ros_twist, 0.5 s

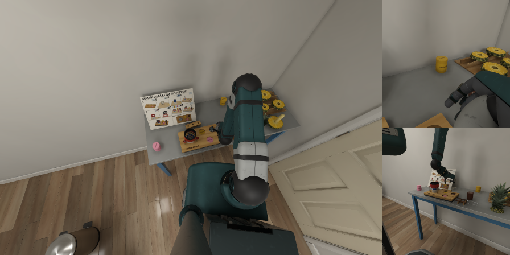R 499 50 1015, 33 47 -82, 81 -58 0, 46, tips 15 5 124, 16 88 126, 6 44 74. Base. Camera 5 179 1871, 48 5 -87, 10 -100 0

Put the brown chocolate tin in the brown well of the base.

twist: {linear: {x: 0.088, y: -0.215, z: -0.046}, angular: {x: 0.04, y: -0.03, z: -0.48}}
gripper: {position: 0.047}
thumb: {thumb_x: 0.000, thumb_y: 0.000, thumb_z: 0.000}
index: {index_x: 0.000, index_y: 0.000, index_z: 0.000}
middle: {middle_x: 0.000, middle_y: 0.000, middle_z: 0.000}
cmd_vel: {linear: {x: 0.000, y: 0.000}, angular: {z: 0.000}}
